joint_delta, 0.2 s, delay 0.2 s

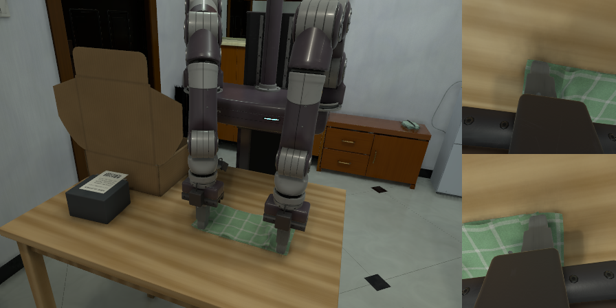R joints -25 28 69 59 0 24 25, 392 -32 14, -1 0 -100, 1 -100 0, 0. L joints -1 39 43 89 2 8 0, 400 180 14, 1 0 -100, 0 -100 0, 0. Torso joints 745. Base. Camera 998 258 510, -86 -31 -41, -36 93 4

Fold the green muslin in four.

R510496504506497496493501 L516501500499496500489501 B500500500
